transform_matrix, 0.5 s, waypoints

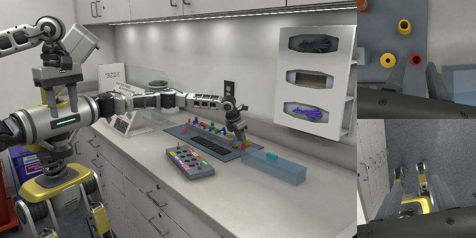R 369 -135 406, 0 0 -100, 0 -100 0, 47. L 484 676 73, 18 33 -93, 88 -47 0, 32. Base. Camera 1080 -510 610, -61 73 -31, 77 63 -4
right matrix: 1.000 0.000 0.000 0.369 0.000 -1.000 0.000 -0.135 0.000 0.000 -1.000 0.406; gripper: 0.047
left matrix: 0.439 0.881 0.176 0.484 0.816 -0.473 0.334 0.676 0.377 -0.002 -0.926 0.073; gripper: 0.032
base: 0.000 0.000 0.000

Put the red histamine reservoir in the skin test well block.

left matrix: 0.438 0.881 0.178 0.489 0.815 -0.473 0.334 0.685 0.379 -0.001 -0.925 0.048
